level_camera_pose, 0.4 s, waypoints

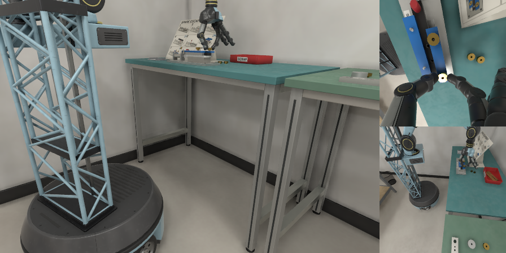R 105 2 1231, 0 100 0, 91 0 42, 18, tips 0 -22 177, 30 123 158, 0 20 179, -30 123 159. Base. Camera 951, 0 35 94, 100 -1 0
R526501558500600500591500542018t500500500i500500500m500500500r500500500 B500500500

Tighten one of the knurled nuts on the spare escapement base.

R526501558501600500593500464005t500506495i500503497m500495495r500504496
